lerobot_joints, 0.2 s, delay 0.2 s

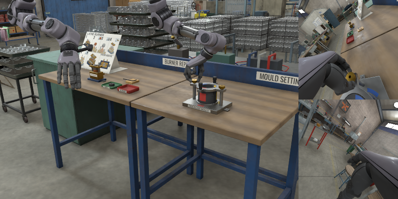R joints -42 12 130 150 45 -130, 282 -264 242, 26 -14 -95, 87 -40 30, 96, tips 15 -12 123, 26 105 124, 5 106 125, -16 106 122, -40 102 103. L joints -4 20 83 39 -112 -150, 243 386 127, 0 0 -100, 86 52 0, 23, tips 16 -27 124, 22 -66 125, 5 -63 125, -12 -43 56, -28 -40 51. Torso joints 727. Base. Camera 1282 -689 552, -75 57 -33, 61 79 -4
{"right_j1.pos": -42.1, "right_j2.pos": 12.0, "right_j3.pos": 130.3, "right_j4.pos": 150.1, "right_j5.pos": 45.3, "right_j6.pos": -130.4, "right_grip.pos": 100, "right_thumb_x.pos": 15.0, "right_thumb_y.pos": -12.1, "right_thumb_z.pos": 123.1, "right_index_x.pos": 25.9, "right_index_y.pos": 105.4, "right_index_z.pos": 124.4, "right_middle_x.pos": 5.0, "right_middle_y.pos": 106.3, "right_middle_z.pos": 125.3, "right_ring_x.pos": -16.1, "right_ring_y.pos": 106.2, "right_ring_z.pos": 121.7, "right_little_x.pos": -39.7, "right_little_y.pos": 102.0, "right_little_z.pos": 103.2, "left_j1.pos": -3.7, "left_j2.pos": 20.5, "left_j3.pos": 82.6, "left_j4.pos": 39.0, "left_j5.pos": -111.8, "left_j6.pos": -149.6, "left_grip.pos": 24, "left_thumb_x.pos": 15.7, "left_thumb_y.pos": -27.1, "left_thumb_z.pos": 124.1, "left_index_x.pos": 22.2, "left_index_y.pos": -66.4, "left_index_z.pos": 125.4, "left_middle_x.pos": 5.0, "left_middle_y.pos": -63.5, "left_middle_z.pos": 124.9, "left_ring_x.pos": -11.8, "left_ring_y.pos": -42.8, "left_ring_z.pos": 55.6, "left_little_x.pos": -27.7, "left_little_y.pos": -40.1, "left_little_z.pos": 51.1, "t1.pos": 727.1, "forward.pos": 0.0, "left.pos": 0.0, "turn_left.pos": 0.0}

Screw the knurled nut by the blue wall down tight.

{"right_j1.pos": -42.2, "right_j2.pos": 11.9, "right_j3.pos": 130.3, "right_j4.pos": 150.1, "right_j5.pos": 45.2, "right_j6.pos": -130.4, "right_grip.pos": 100, "right_thumb_x.pos": 15.0, "right_thumb_y.pos": -12.0, "right_thumb_z.pos": 123.1, "right_index_x.pos": 25.9, "right_index_y.pos": 105.4, "right_index_z.pos": 124.4, "right_middle_x.pos": 5.0, "right_middle_y.pos": 106.3, "right_middle_z.pos": 125.3, "right_ring_x.pos": -16.1, "right_ring_y.pos": 106.2, "right_ring_z.pos": 121.8, "right_little_x.pos": -39.7, "right_little_y.pos": 102.0, "right_little_z.pos": 103.2, "left_j1.pos": -9.0, "left_j2.pos": 28.8, "left_j3.pos": 86.1, "left_j4.pos": 59.7, "left_j5.pos": -98.6, "left_j6.pos": -124.3, "left_grip.pos": 29, "left_thumb_x.pos": 15.5, "left_thumb_y.pos": -24.3, "left_thumb_z.pos": 124.3, "left_index_x.pos": 22.3, "left_index_y.pos": -70.1, "left_index_z.pos": 125.5, "left_middle_x.pos": 5.0, "left_middle_y.pos": -68.0, "left_middle_z.pos": 124.9, "left_ring_x.pos": -11.6, "left_ring_y.pos": -42.4, "left_ring_z.pos": 55.8, "left_little_x.pos": -27.4, "left_little_y.pos": -39.7, "left_little_z.pos": 51.2, "t1.pos": 727.2, "forward.pos": 0.0, "left.pos": 0.2, "turn_left.pos": 0.0}
